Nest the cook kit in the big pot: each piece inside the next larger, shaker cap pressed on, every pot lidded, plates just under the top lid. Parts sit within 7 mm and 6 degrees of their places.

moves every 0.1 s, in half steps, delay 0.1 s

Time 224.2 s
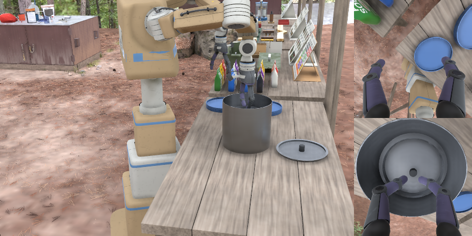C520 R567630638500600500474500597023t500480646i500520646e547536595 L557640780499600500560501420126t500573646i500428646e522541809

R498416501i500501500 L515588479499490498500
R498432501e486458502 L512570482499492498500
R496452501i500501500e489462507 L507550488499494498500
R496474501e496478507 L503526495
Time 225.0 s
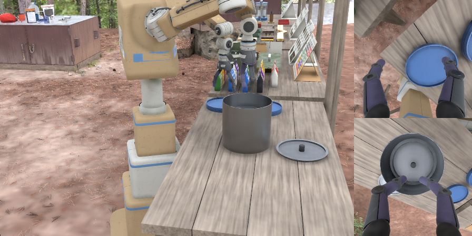C520 R567614638500600500474500597026t500478646i500521646e543526594 L560657776500600500565500424126t500573646i500428647e526554803

hold
hold
hold
L497498503
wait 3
B501501497
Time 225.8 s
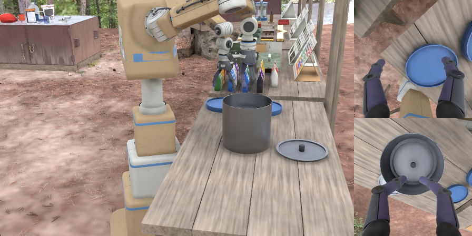C520 R567614638500600500474500597026t500478646i500521646e543526595 L560657776500600500565500424126t500573646i500428647e526553803

L498496501 B504502485
B507504469
B511505454
B514506442
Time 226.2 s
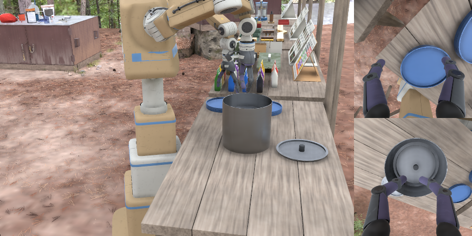C520 R564614632500600500482500598026t500478646i500521646e536526591 L569657771500600500558500419126t500573646i500428647e537553800

B516507434
B517508431
B517508431
B515507438
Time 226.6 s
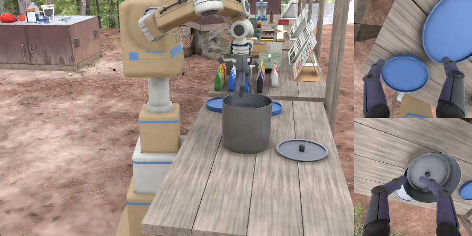C520 R556615619500600500502500600026t500478646i500521646e519526584 L587657753500600500541500409126t500573646i500428647e562553788

B513506446
B510505459
B507503474
hold
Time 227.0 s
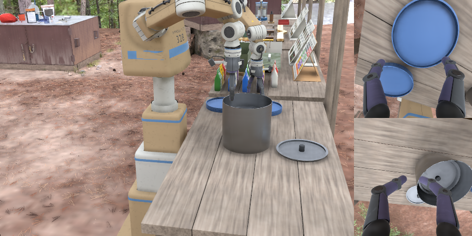C520 R548615611500600500515500599026t500478646i500521646e508526581 L597657740500600500529500404126t500573646i500428647e577553778

hold
hold
hold
hold
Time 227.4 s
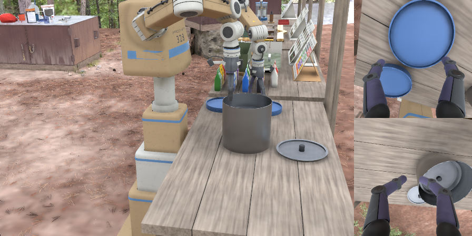C520 R548614611500600500515500599026t500478646i500521646e508526581 L597657740500600500529500404126t500573646i500428647e577553778

L514508496
L528518490
L536526486
L538532486
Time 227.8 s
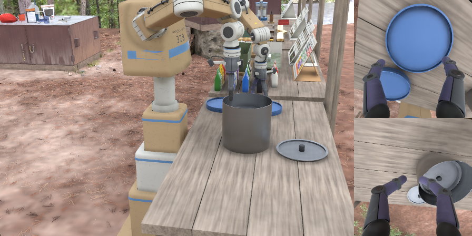C520 R548614611500600500515500599026t500478646i500521646e508526581 L602660739499600500529500404126t500573646i500428647e577555775

L525536491
L510536497e490542480
L500530500
L499524502t500504499i500495499
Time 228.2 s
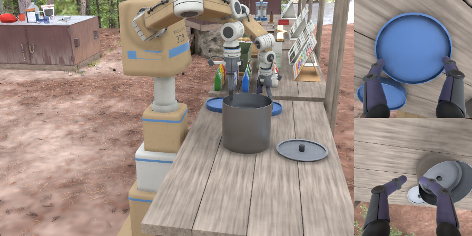C520 R548614611500600500515500599026t500478646i500521646e508526581 L606668737499600500529500404126t500573646i500428647e576563768

L499514502
L499506502502500499500t500505498i500495498
L497504503t500507496i500494496
L496506501504500501500
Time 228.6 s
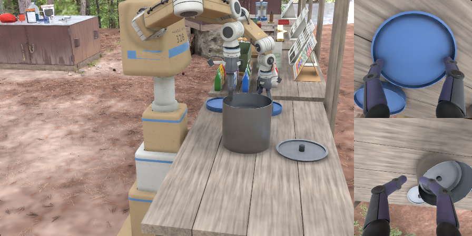C520 R548614611500600500515500599026t500478646i500521646e508526581 L606671737500600501529501404126t500578644i500423645e575566767

L496506501t500511493i500490493
Li500489493
L497500503t500508494i500488493
L497492503t500508494i500486493
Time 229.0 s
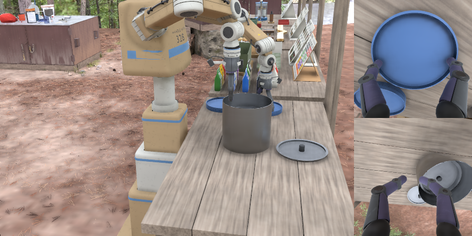C520 R548615611500600500515500599026t500478646i500521646e508526581 L607671737499600502529502404126t500581641i500423643e575567765

L497482503t500509495i500485493
L497474503502500499500t500508496i500484492
L497478503t500507497i500483491
Lt500506497i500482490
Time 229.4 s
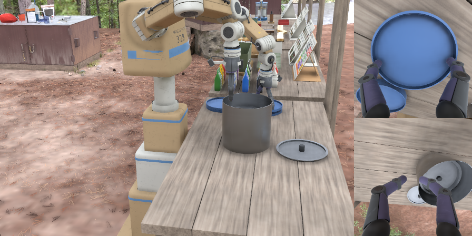C520 R548615611500600500515500599026t500478646i500521646e508526581 L607668737499600503529503404126t500580641i500422643e575565766

Lt500506498i500481490
Lt500506498i500481490
Li500482489
hold
